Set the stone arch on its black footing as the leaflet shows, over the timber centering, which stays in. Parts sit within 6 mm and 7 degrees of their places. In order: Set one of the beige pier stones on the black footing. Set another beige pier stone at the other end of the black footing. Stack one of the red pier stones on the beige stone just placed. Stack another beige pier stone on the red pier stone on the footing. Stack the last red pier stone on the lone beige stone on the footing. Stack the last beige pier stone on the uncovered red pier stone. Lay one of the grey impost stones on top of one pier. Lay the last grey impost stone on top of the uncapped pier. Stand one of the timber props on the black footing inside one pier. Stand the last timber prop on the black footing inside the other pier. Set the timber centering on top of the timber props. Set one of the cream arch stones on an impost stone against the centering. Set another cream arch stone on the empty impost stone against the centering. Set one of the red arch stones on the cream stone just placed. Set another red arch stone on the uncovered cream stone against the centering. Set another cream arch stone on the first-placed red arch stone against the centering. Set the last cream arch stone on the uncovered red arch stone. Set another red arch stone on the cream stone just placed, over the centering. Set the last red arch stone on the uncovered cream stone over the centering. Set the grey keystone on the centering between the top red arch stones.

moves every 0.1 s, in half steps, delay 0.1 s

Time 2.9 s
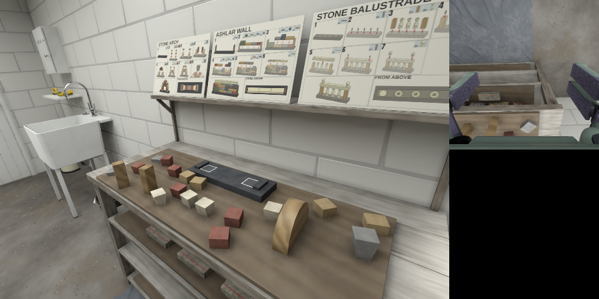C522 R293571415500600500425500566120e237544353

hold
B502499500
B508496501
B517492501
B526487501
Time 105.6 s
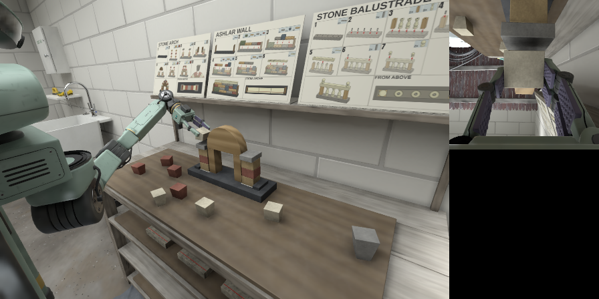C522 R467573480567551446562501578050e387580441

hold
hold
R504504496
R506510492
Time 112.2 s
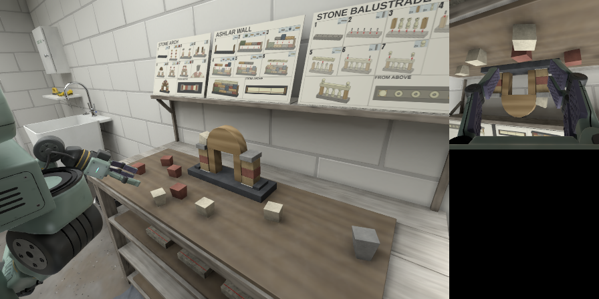C522 R413592415565564541447499585072e348631352

hold
hold
Re506504506
Re516512518
Re524518526
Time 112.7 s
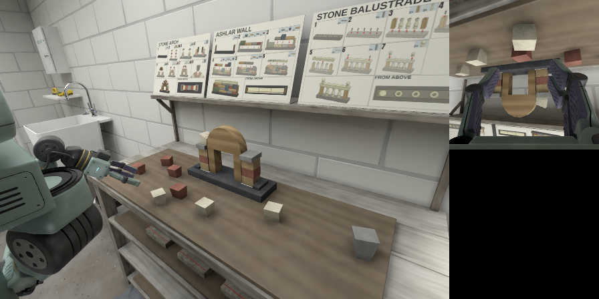C522 R413592415565564541447499585072e348631353

R500502500e526518522
R500510500e522518508
R500522500
R500540502
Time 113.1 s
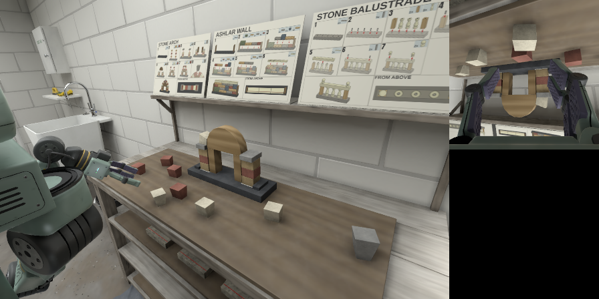C522 R413593415565564541447499585072e354635356

R500548502
R500540500498500500500
R500526500
R500512500
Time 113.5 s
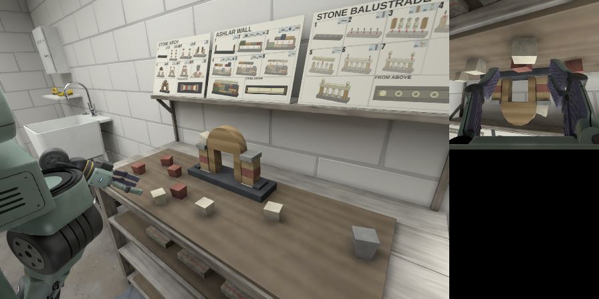C522 R413602415566564540448500585072e361644352

hold
hold
R508510506
R520522514e516512498
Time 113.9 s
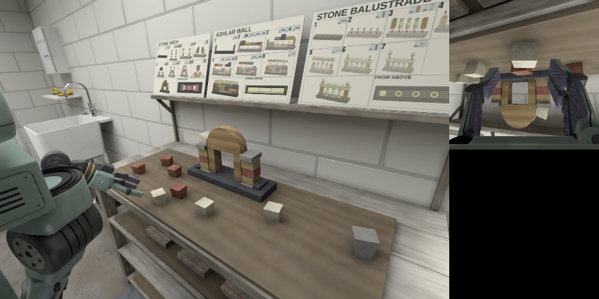C522 R413603415565564540447500585072e363645352

R536536522e516514490
R544544528500498502492e522518488
R542542526e520516488
R536534522500500500488e510510488
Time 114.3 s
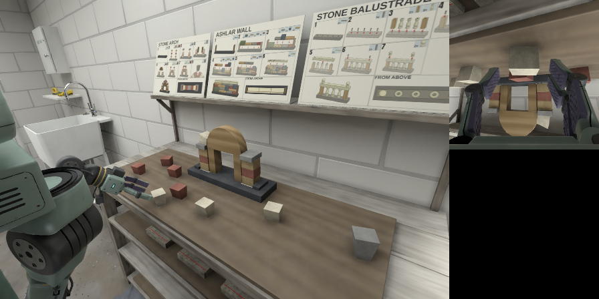C522 R420611420565565540447500585071e367648350

R524524516e506506492
R514512508
R506506504
hold
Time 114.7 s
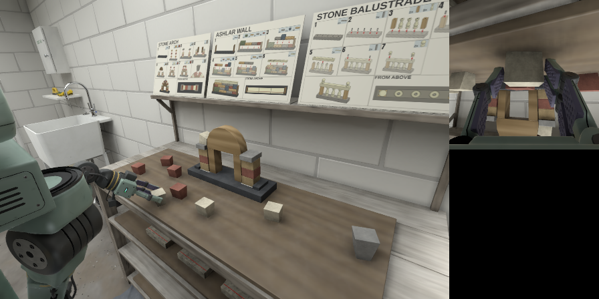C522 R426616423565565540447500585059e369650349

hold
R500500500502500500484
hold
hold
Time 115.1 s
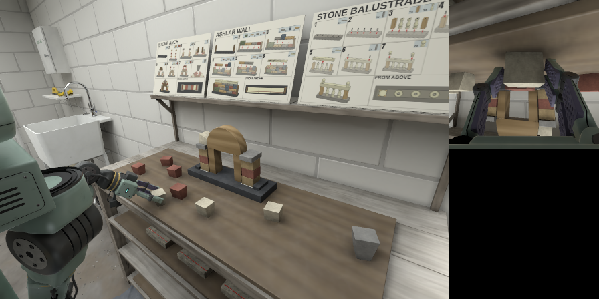C522 R426617423565564540447500585058e369650348

hold
hold
hold
R498498500
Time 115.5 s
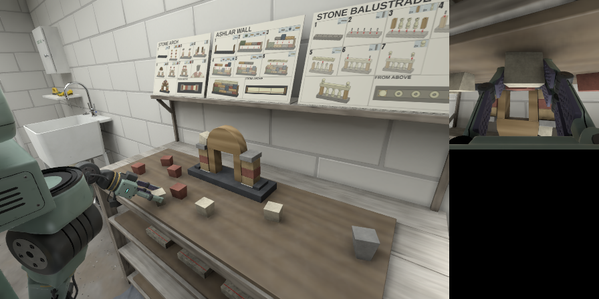C522 R426617423565564541447500585050e370650348

R498490500
R500476500500500502500
R502460498500504506500
R508444498500508510500e422424550
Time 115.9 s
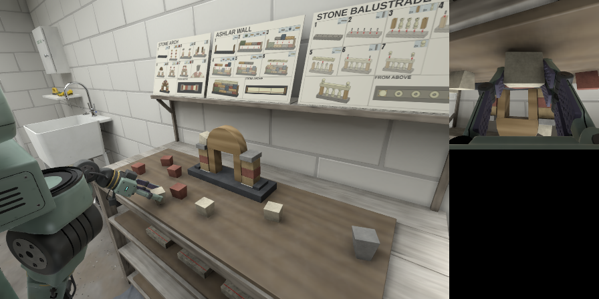C522 R426614424564565540447499585050e367648350

R522436498502514518500e408390564
R536436494502518526500e426374588
R550442492502520528500e462380602
R560446492502522528500e486378608
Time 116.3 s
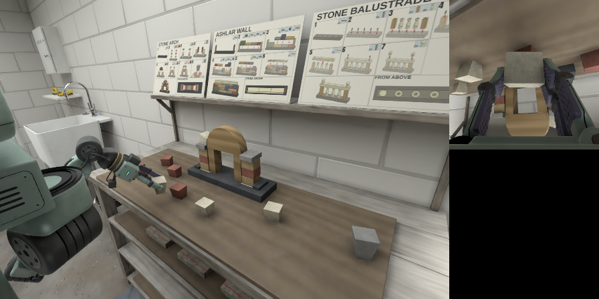C522 R430601423558574535456492590050e350625366

R568450492502522528500e492354598
R572456492502522528500e512356592
R572460492502522530500e532360586
R572464494502522530500e542358572
